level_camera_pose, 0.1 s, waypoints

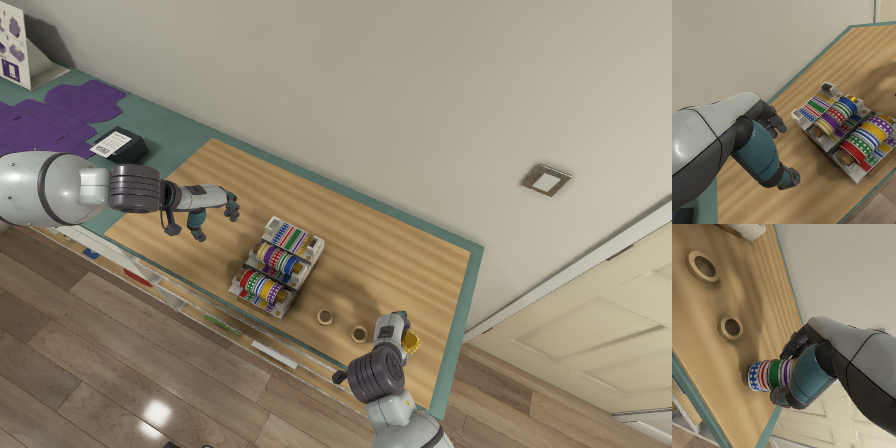R 258 842 213, 54 84 -5, 10 0 99, 53, tips 22 20 153, 30 93 155, 6 93 154. L -240 730 478, 0 100 0, -66 0 -75, 74, tips 22 -11 153, 30 -104 155, 5 -105 155. Base. Camera 944, 9 82 57, 99 -10 0
R564711303554584495510500599053t500500500i500500500m500500500 L440683369500600500434500425074t500500500i500500500m500500500 B500500500

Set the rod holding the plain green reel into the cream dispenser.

R562700306555584495510500599038t501519497i500488498m500494499 B501500500
